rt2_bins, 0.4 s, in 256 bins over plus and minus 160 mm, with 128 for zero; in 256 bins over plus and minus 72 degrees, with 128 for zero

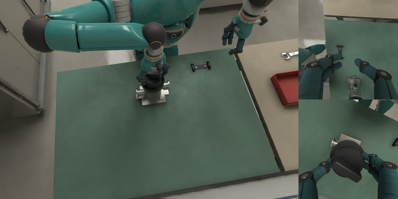R 339 -200 165, 0 0 -100, -15 99 0, 63, tips 0 -43 145, 12 37 147, -12 38 146. L 367 116 214, 0 -1 -100, 96 -27 0, 30, tips 0 24 145, 12 -23 146, -12 -23 147. Base. Camera 681 -364 833, -36 15 -92, 41 91 -1

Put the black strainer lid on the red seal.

0 127 128 129 128 128 118 156 128 111 132 128 141 130 128 141 130 128 128 128 128 128 128 194 128 128 128 128 128 128 128 128 128 128 128 128
